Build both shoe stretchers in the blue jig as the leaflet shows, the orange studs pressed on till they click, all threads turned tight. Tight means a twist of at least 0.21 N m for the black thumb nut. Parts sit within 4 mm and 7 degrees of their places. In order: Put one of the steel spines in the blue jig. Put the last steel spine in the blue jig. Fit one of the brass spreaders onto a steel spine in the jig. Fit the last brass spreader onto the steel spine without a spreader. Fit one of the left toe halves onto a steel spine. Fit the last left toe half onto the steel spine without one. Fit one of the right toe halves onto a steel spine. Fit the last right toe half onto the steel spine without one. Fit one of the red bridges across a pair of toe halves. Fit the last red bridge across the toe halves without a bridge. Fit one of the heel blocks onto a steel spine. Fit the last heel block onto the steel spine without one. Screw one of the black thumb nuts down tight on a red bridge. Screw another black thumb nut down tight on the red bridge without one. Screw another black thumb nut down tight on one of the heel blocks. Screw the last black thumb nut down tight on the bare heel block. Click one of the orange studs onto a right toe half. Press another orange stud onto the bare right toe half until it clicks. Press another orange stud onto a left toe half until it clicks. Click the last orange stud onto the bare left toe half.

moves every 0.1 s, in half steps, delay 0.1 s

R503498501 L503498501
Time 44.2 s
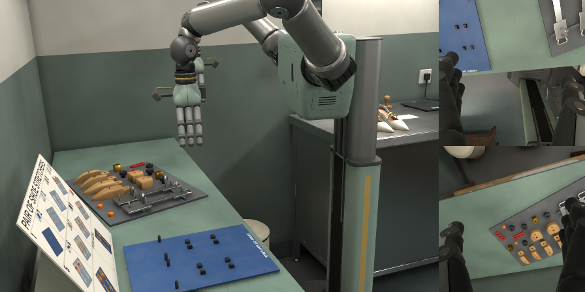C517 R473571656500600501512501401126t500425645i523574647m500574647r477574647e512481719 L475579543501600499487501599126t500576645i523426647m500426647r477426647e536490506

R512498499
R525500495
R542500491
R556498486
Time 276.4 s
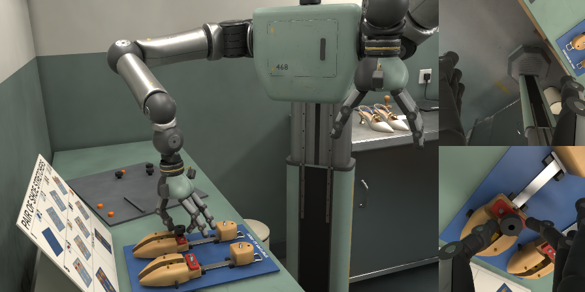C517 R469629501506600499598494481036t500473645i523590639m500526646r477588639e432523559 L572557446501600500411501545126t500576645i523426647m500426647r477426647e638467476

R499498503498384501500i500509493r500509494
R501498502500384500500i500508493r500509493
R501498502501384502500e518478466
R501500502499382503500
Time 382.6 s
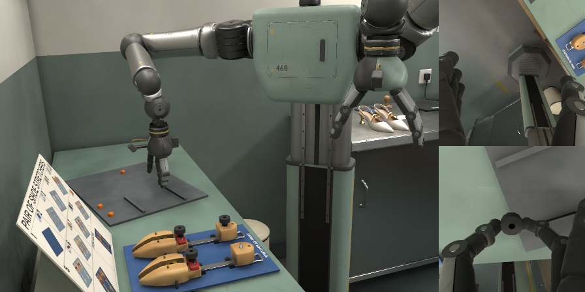C517 R452619559497600506456494590023t500478644i523588641m500520646r477589640e425522616 L572557446501600500411501545126t500576645i523426647m500426647r477426647e638468476

R552490406500448500500e482492364
R554490409499450498500e495478365
R559490409499448498500e506464360
R557490410498448501500e520456360
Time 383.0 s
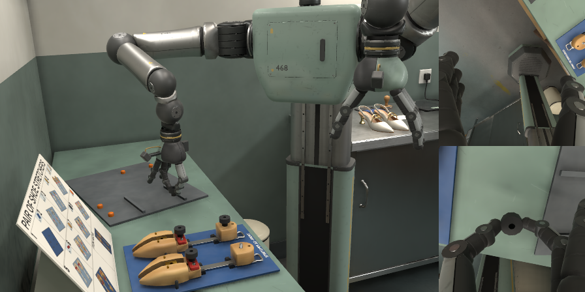C517 R463618538496600504425494566023t500478644i523588641m500520646r477589640e423518586 L572557446501600500411501545126t500576645i523426647m500426647r477426647e638468476

R559490413498450501500e528466374
R561490415500450500500e536484386
R563490415500450500500e541492394
R564492417499450498500e547492402
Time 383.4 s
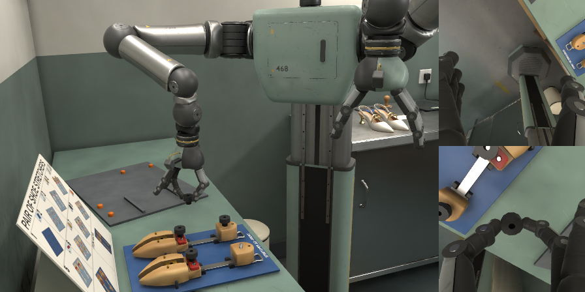C517 R476616519494600503406493533023t500478644i523588641m500520646r477589640e431513560 L572557446501600500411501545126t500576645i523426647m500426647r477426647e638468476

R564490417499450498500
R567492418500448500500
R567492418498450501500
R567492418497450499500
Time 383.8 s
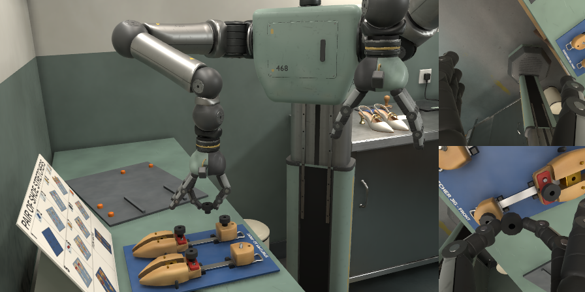C517 R490615500494600500400494495023t500478644i523588641m500520646r477589640e443511541 L572557446501600500411501545126t500576645i523426647m500426647r477426647e638468476

R565498422499450498500
R564506427500454500500
R553516439498462501500
R540526456497470499500
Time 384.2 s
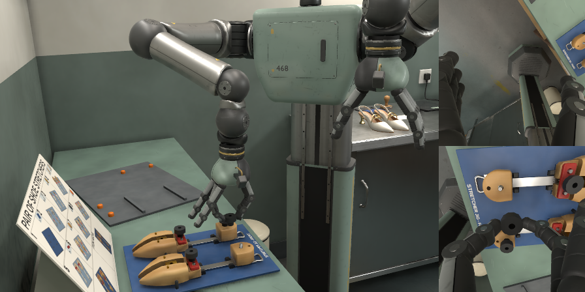C517 R504616484494600499408494462023t500478644i523588641m500520646r477589640e458512527 L572557446501600500411501545126t500576645i523426647m500426647r477426647e638468476

R522532475497482499500
R508530490500492500500
R502518499
hold
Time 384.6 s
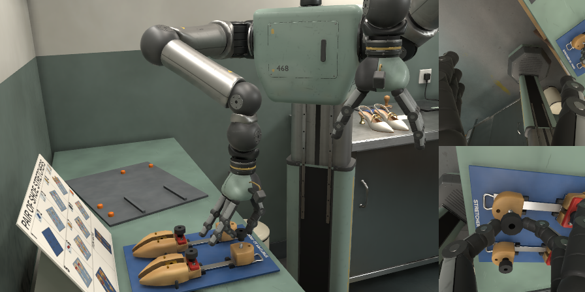C517 R507622480494600498412494453023t500478644i523588641m500520646r477589640e462516524 L572557446501600500411501545126t500576645i523426647m500426647r477426647e638468476

R499498503497500499500
hold
hold
hold
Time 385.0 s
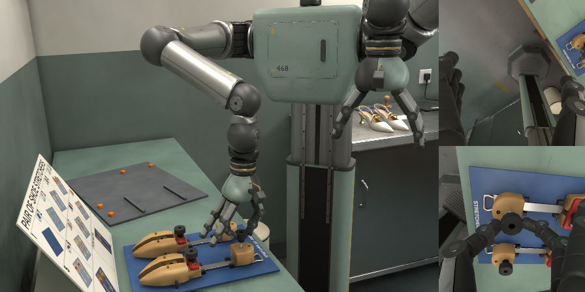C517 R507622480494600497412494453023t500478644i523588641m500520646r477589640e462516524 L572557446501600500411501545126t500576645i523426647m500426647r477426647e638468476

hold
R496498505
hold
R496498505
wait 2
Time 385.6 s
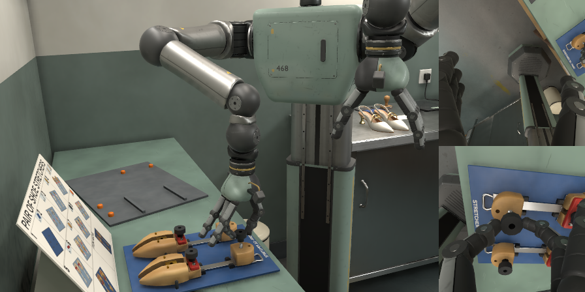C517 R507622480494600497412494454023t500478644i523588641m500520646r477589640e461515525 L572557446501600500411501545126t500576645i523426647m500426647r477426647e638468476

hold
R499502503
R501506502
R501506502
R499504503
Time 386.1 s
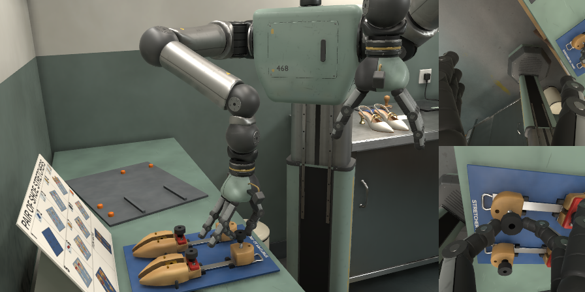C517 R507623480495600497412494453023t500478644i523588641m500520646r477589640e462516524 L572557446501600500411501545126t500576645i523426647m500426647r477426647e638468476

R499502503
R499502503
R499502503
R499502503
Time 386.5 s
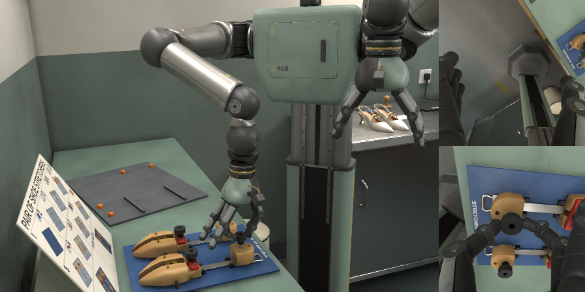C517 R507624480494600497412494453023t500478644i523588641m500520646r477589640e462517524 L572557446501600500411501545126t500576645i523426647m500426647r477426647e638468476

R499504503
R499508503
R499508503
R499506503
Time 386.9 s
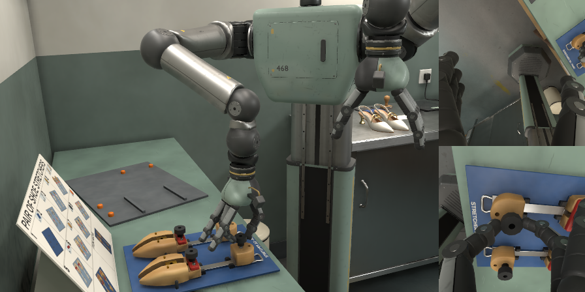C517 R507626480495600497412494453023t500478644i523588641m500520646r477589640e462518524 L572557446501600500411501545126t500576645i523426647m500426647r477426647e638468476

R498504504
R498504504
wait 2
R499498503
hold
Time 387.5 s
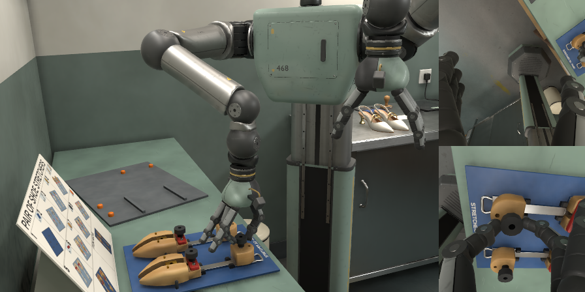C517 R507626480494600497412494453023t500478644i523588641m500520646r477589640e462518524 L572557446501600500411501545126t500576645i523426647m500426647r477426647e638468476

hold
hold
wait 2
R498500504500548500500t500515495m500476490
R498500504500594500500t500520492m500470485
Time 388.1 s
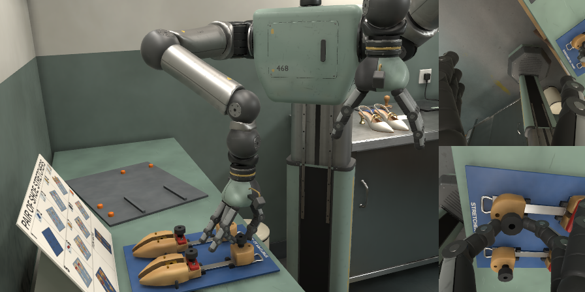C517 R507626480494600498406494467023t500478644i523588641m500519646r477589640e462519524 L572557446501600500411501545126t500576645i523426647m500426647r477426647e638468476

R498500504500610500500m500469485
R499502503500614500500e508510497
R499500503500612500500i500501499e508496497
R499500503500612500500e508490497
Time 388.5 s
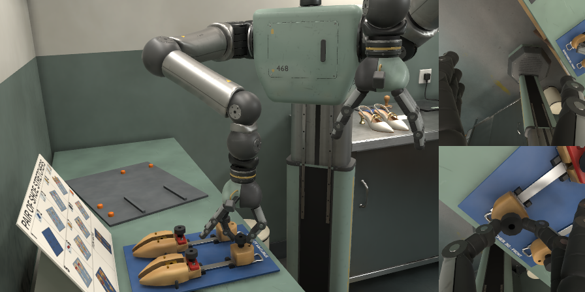C517 R507626480494600503412494547022t500479644i523587641m500519646r477589640e463522524 L572557446501600500411501545126t500576645i523426647m500426647r477426647e638468476

R499500503500614500500e504492499
R499500503500612500500e499498503
R499500503499612498500e494506502
R499500503499612498500
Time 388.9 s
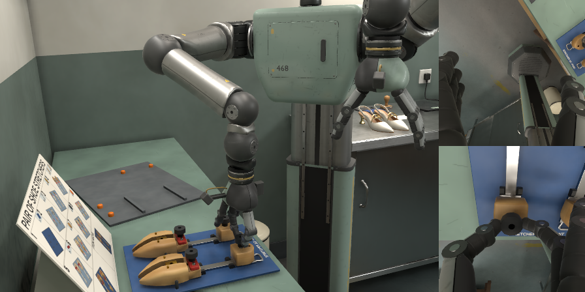C517 R507626480499600506488494599022t500479644i523584643m500519646r477589640e463521524 L572557446501600500411501545126t500576645i523426647m500426647r477426647e638468476

R499500503500614500500e492512506
R499500503502612499500e492508506
R499500503502612499500
R499500503499612498500
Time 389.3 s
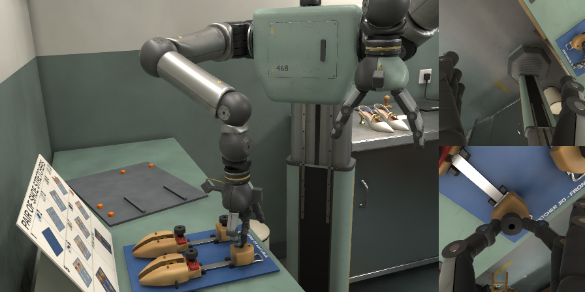C517 R507626480504600505566494575022t500479644i523584643m500519646r477589640e460524526 L572557446501600500411501545126t500576645i523426647m500426647r477426647e638468476

R499500503499614498500e479530519
R499500503500612500500e486522515
R499500503500614500500e490508510
R499500503500614500500
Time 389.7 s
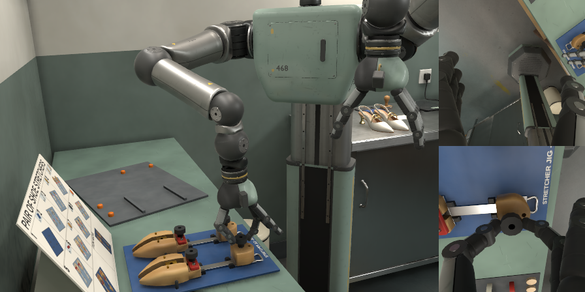C517 R507626480506600501599494510022t500479644i523584643m500519646r477589640e456528530 L572557446501600500411501545126t500576645i523426647m500426647r477426647e638468476

R499500503500614500500e492520510
R499500503500612500500e495508506
R499500503500612500500e500502500
R499500503500612500500e502502499
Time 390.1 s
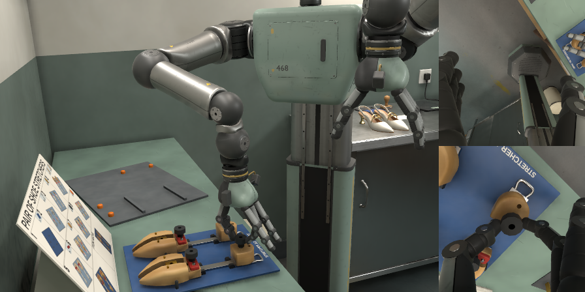C517 R507626480504600496573494432022t500479644i523584643m500519646r477589640e454530531 L572557446501600500411501545126t500576645i523426647m500426647r477426647e638468476

R499500503499614498500e502500499
R499500503499612498500e507492493
R499500503500612500500e512494489
R499500503500606500500t500515494i500504498m500476490
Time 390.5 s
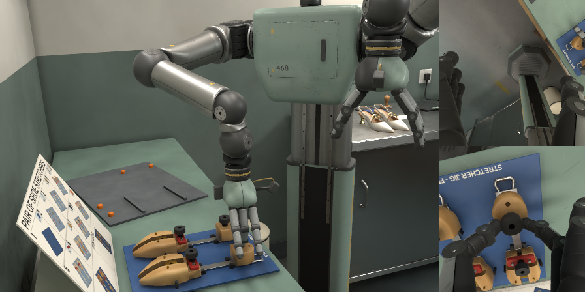C517 R507626480499600494488494401022t500479644i523584643m500519646r477589640e456529530 L572557446501600500411501545126t500576645i523426647m500426647r477426647e638468476

R499500503500564500500t500505499i500501499m500492498
R499500503500514500500t500499500i500499500m500500501
R498500504500454500500i500499501m500501500e497486499
R498500504500406500500t500499500
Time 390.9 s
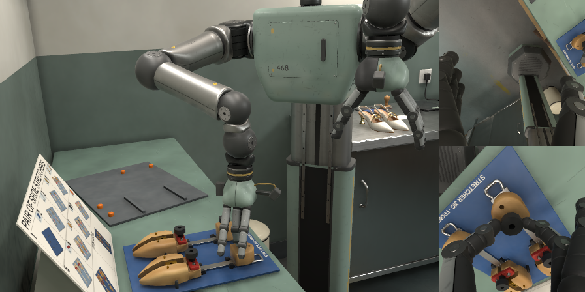C517 R507626480499600494484494401026t500477644i523584643m500521647r477589640e456530530 L572557446501600500411501545126t500576645i523426647m500426647r477426647e638468476

R498498501498386501500t500499500m500500499
R498496501498382501500t500497500i500502499m500503499r500502498e499470496
R499494503500382500500t500495500i500503498m500505500
R501494502500382500500m500504500
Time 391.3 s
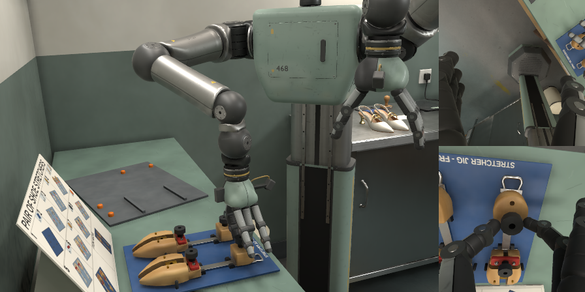C517 R507626480504600495564494424031t500475645i523587641m500524646r477588641e455524529 L572557446501600500411501545126t500576645i523426647m500426647r477426647e638468476

R499496503500382500500t500498500i500505497r500505496
R499498503500382500500i500506496r500508494e516468484
R500498500500384500500i500512491r500514489
R500498500500382500500t500499500i500508494r500513490
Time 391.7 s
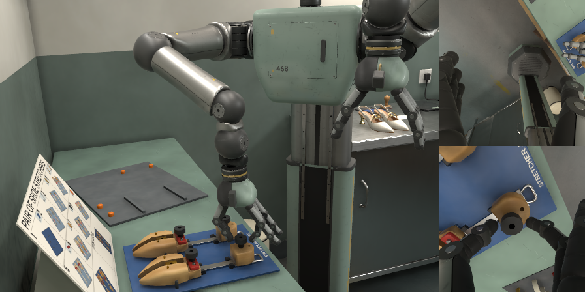C517 R507626480506600500600494501036t500472645i523591639m500526646r477590639e458517527 L572557446501600500411501545126t500576645i523426647m500426647r477426647e638468476

R499500503500384500500r500510492e528468481
R499498503498382501500i500510491r500506496
R499498503498384501500r500504497
R499498503500384500500r500504497
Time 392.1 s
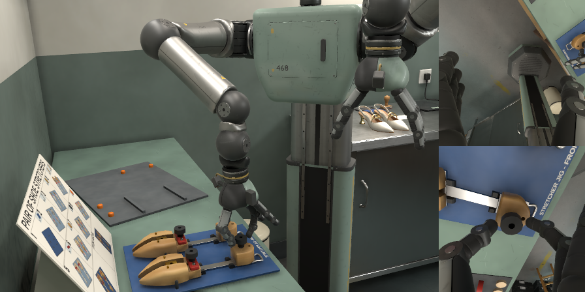C517 R507626480503600505563494577036t500472645i523596635m500526646r477598633e464510523 L572557446501600500411501545126t500576645i523426647m500426647r477426647e638468476

R499498503500382500500i500507494r500505496
R499498503500384500500i500507494e518496490
R501498502500382500500i500504496
R499500503500382500500i500503497e514496493
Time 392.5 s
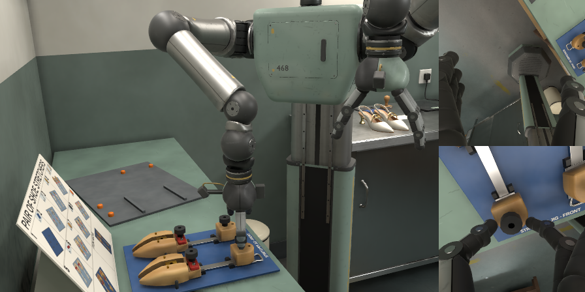C517 R507626480499600507480493598036t500472645i523602630m500526646r477602630e469506520 L572557446501600500411501545126t500576645i523426647m500426647r477426647e638468476

R499498503498384501500i500501499
R501498504500384500500e509494496
R499498503500384500500e506496498
R499500503500384500500e498500501
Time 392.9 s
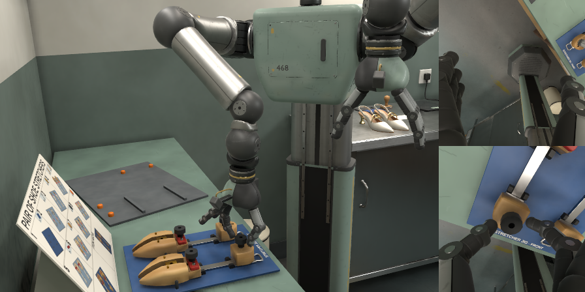C517 R507626480494600503412493547036t500472645i523603629m500526646r477603629e472504520 L573557446501600500411501545126t500576645i523426647m500426647r477426647e638468476

R499498503500382500500e491504504
R498498504500382500500t500501500m500499500
R499500503499384498500t500504500m500495500
R499498503497390499500
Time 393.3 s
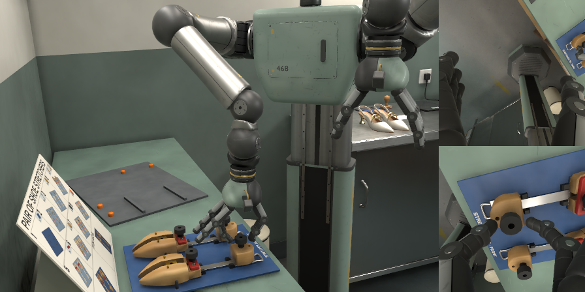C517 R507626480495600498408494461035t500472645i523603629m500525646r477603629e472502520 L572557446501600500411501545126t500576645i523426647m500426647r477426647e638468476

R499498503498432501500t500504500
R499498503500474500500t500504500m500495500
Rt500504500
R497498502500500500500t500504500m500501500
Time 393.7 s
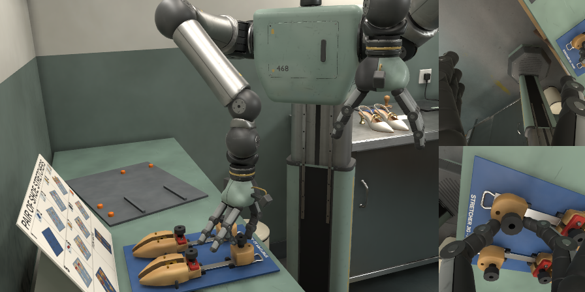C517 R507626480495600496424494435027t500476645i523603629m500521647r477603629e473499520 L572557446501600500411500545126t500576645i523426647m500426647r477426647e638468476

Rt500504499i500499501m500493498r500499500
Rt500512496i500496504m500482493r500497503
R499498503500508500500t500519492i500494505m500470486r500494505
R499498503500550500500t500520491i500494505m500470485r500494505
R499498503500594500500t500521492i500494505m500470486r500493506
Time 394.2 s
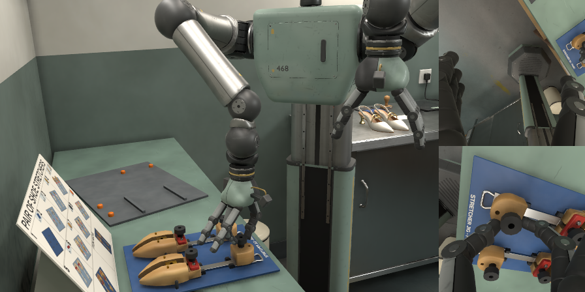C517 R507626480495600497415494448023t500478644i523598633m500519646r477597634e472501520 L572557446501600500411501545126t500576645i523426647m500426647r477426647e638468476

R499498503499612498500i500494505r500493505
R499498503499616498500i500494505m500470486
R499498503500616500500i500494504r500497502
R499498503500618500500r500496502
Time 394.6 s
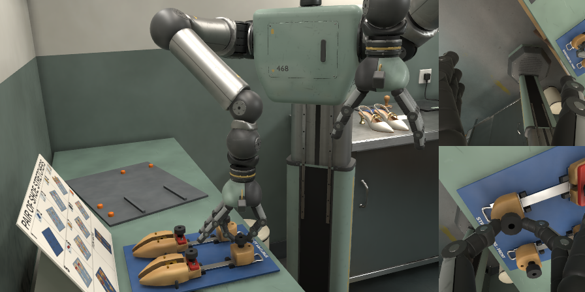C517 R507626480494600501402494520023t500478644i523593638m500519646r477590639e468509521 L572557446501600500411501545126t500576645i523426647m500426647r477426647e638468476

R499498503500618500500i500497502r500496503
R499498503502618499500i500495503
R499498503500616500500r500496502
R499498503500616500500r500501499
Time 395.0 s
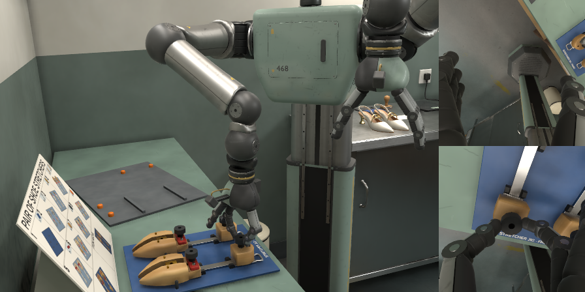C517 R507626480497600506454494588023t500478644i523588641m500519646r477587641e464517523 L572557446501600500411501545126t500576645i523426647m500426647r477426647e638468476

R499498503499618498500e481530511
R499498503499618498500i500498501r500499500
R499498503500616500500e483522514
R499498503500616500500e488510508
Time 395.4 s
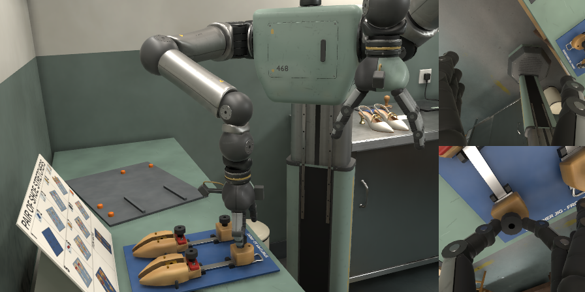C517 R507626480503600505539494592023t500478644i523585642m500519646r477586642e460523526 L572557446501600500411501545126t500576645i523426647m500426647r477426647e638468476

R499498503500616500500i500498501r500496502
R499498503500618500500i500498501r500496502
R499500503499618498500
R499500503499618498500i500498501r500497501e487528513
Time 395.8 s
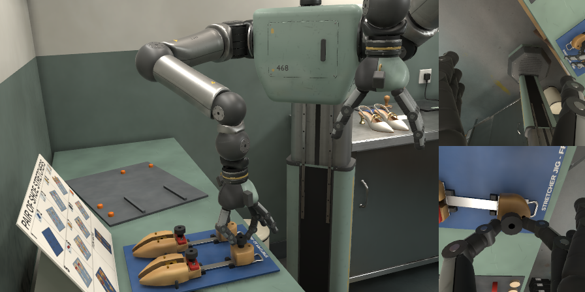C517 R507626480505600502596494529023t500478644i523583643m500519646r477581644e456528530 L572557446501600500411501545126t500576645i523426647m500426647r477426647e638468476

R499498503502618499500
R499498503502618499500r500497501
R499500503500616500500e497520507
R499500503500614500500e502502499
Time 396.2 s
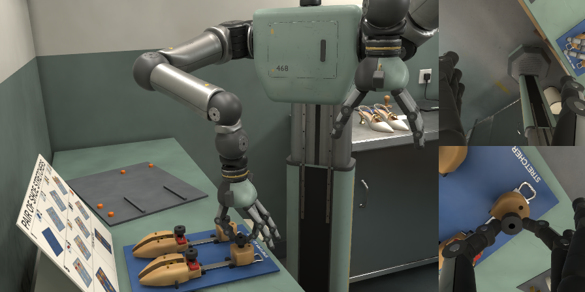C517 R507626480505600497583494444023t500479644i523581644m500519646r477578645e454533532 L572557446501600500411501545126t500576645i523426647m500426647r477426647e638468476

R499498503500610500500e505494494
R499498503500610500500e507492493
R498500501500614500500e509494492
R498500501500610500500t500518493i500499500m500472487e510494490
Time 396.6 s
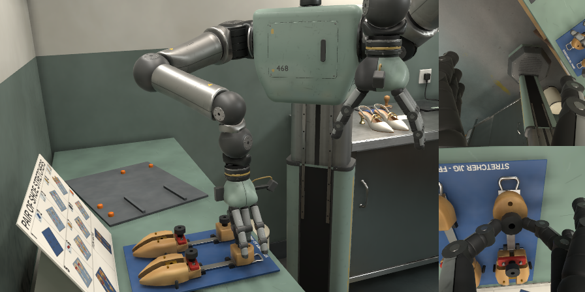C517 R507626480501600494514494401023t500478644i523581644m500519646r477577645e455532531 L572557446501600500411501545126t500576645i523426647m500426647r477426647e638468476

R499498503500578500500t500508498m500487496e507492493
Rt500499500i500501500m500500501e504486495
R497498502500470500500i500501500m500501500e499470496
R497500502500418500500
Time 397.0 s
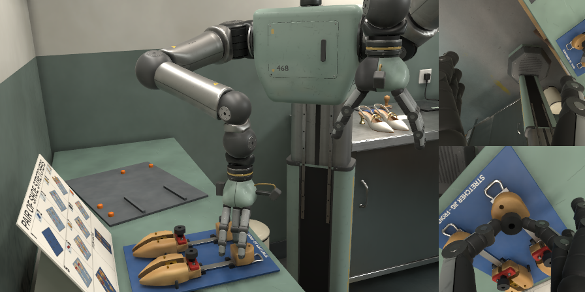C517 R507626480498600495472494404025t500477645i523582644m500520647r477577645e456528529 L572557446501600500411501545126t500576645i523426647m500426647r477426647e638468476

R499500503500392500500t500500499m500501499e496470501
R499498503499386498500t500499500m500502500
R499496503497386499500t500496500m500504500
R499498503498384501500t500496500m500503500
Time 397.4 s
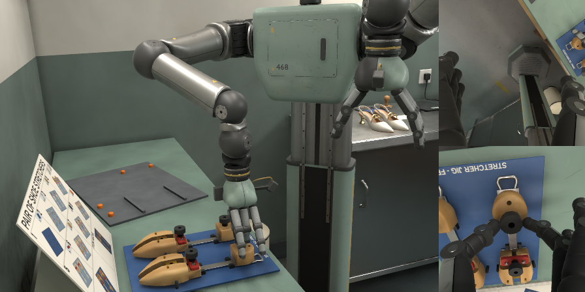C517 R507626480503600495549494413028t500476644i523582644m500522646r477577645e455522529 L572557446501600500411501545126t500576645i523426647m500426647r477426647e638467476

R499498503500384500500t500497500
R501498502500384500500t500499500i500510494m500502500r500512494
R500498500498382501500i500512493r500517491
R499498503498384501500t500499500i500512492r500518489e525468483
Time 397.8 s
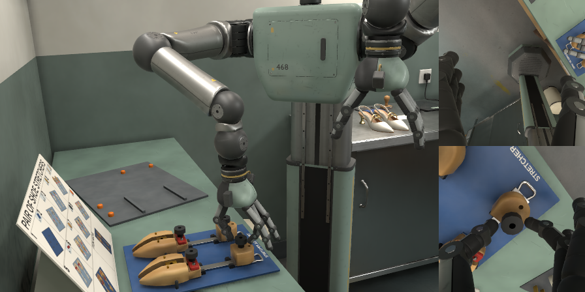C517 R507626480506600499598494482034t500473645i523585642m500525646r477582643e458517527 L572557446501600500411501545126t500576645i523426647m500426647r477426647e638467476

R499498503500384500500i500509493m500501500r500513491
R501498502500384500500i500507494r500510492
R501498502498382501500i500509493e540466477
R499498503498382501500
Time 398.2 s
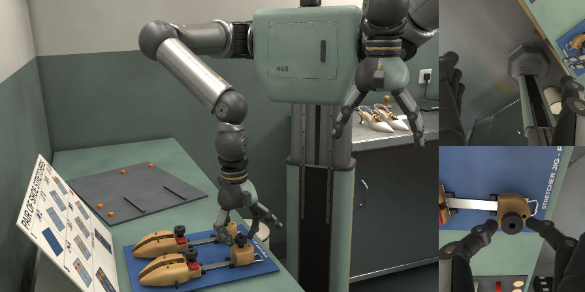C517 R507626480505600504576494564036t500472645i523597634m500526647r477599632e464509523 L572557446501600500411501545126t500576645i523426647m500426647r477426647e638468476

R499498503500384500500r500502498e530482484
R499498503500384500500i500501499e518498490
R499498503498384501500r500501499e510508493
R498498504498382501500e514502493
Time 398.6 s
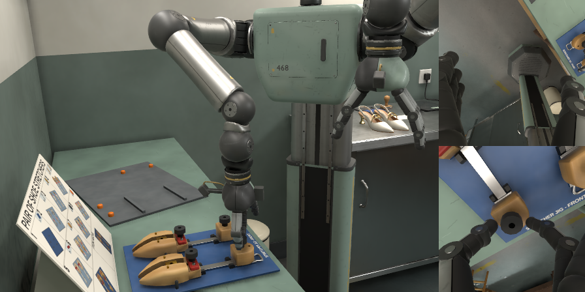C517 R507626480500600506500494600036t500472645i523602630m500526647r477602630e469507521 L573557446501600500411500545126t500576645i523426647m500426647r477426647e638468476

R499500503498382501500i500502498e519492492
R499498503500386500500e517492493
R501496502500384500500e509492496
R501498504498384501500e502498499
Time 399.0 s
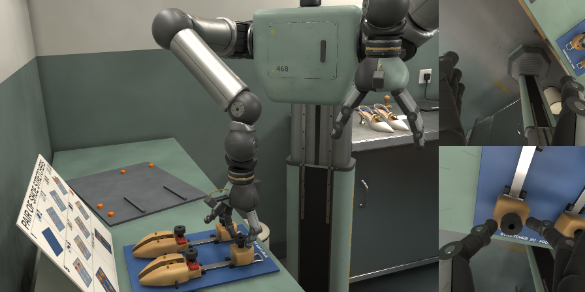C517 R507626480496600504423494564036t500472645i523601631m500526647r477602629e471505520 L572557446501600500411501545126t500576645i523426647m500426647r477426647e638468476

R498500504498382501500e500500500
R498500504500384500500i500502498e497498502
R499498503500384500500t500503500m500496500
R499498503498384501500t500504500m500495500
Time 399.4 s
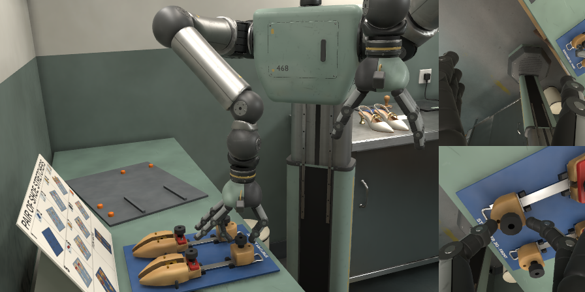C517 R507626480494600498405494470036t500472645i523601631m500526646r477602629e471503520 L572557446501600500411501545126t500576645i523426647m500426647r477426647e638468476

R499498503498414501500
R499498503500458500500t500504500m500495500
R499498503t500499500m500495500
Rm500495500
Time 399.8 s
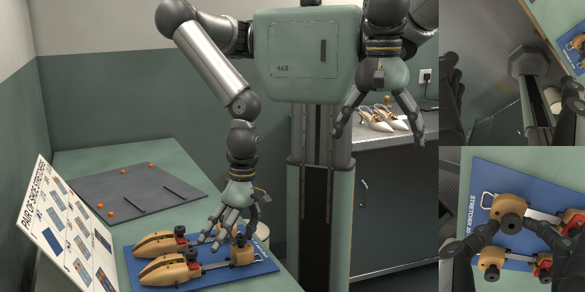C517 R507626480495600496424494435028t500476645i523600631m500521647r477602629e473499520 L573557446501600500411501545126t500576645i523426647m500426647r477426647e638468476

Rt500505499i500502498m500492498r500499501
Rt500514496i500499501m500481492r500495504
Rt500516495i500495504m500479490r500494505
Ri500493505r500494505
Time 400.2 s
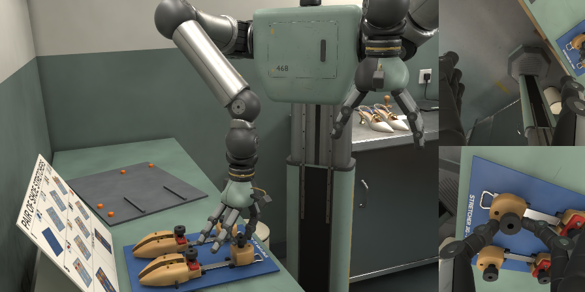C517 R507626480495600496424494435024t500476644i523599632m500518646r477600631e473499520 L572557446501600500411501545126t500576645i523426647m500426647r477426647e638468476

R499498503500510500500t500516495i500493506m500477490r500494505
R499498503500552500500i500493505r500494505
R499498503500596500500t500515495i500493504r500493505
R499498503499616498500t500516494i500493504m500476489r500493504
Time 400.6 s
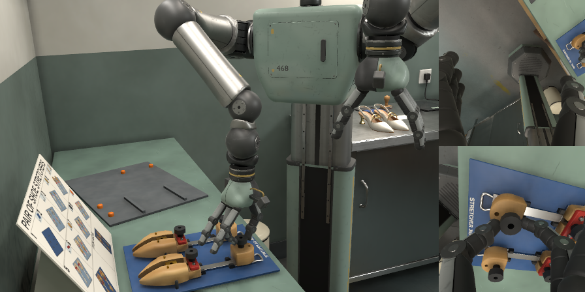C517 R507626480494600498410494458023t500477644i523591638m500518646r477594637e471503520 L572557446501600500411501545126t500576645i523426647m500426647r477426647e638468476

R499498503499618498500t500518493i500494503m500473487r500493504
R499498503500618500500t500520492i500493504m500470485r500493504
R499498503500616500500i500493503r500493504
R499498503500618500500i500494503r500493504
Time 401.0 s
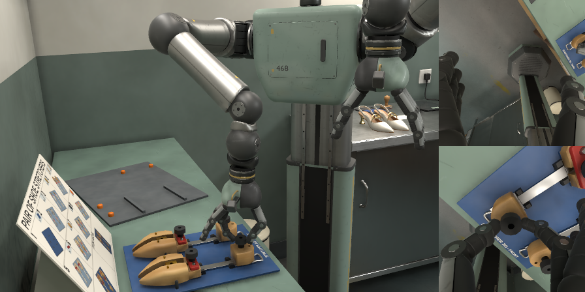C517 R507626480494600503410494543023t500477644i523583643m500518646r477585642e467511521 L572557446501600500411501545126t500576645i523426647m500426647r477426647e638468476

R499498503500616500500t500520492
R499498503500616500500
R499498503500618500500e483534511
R499498503500618500500
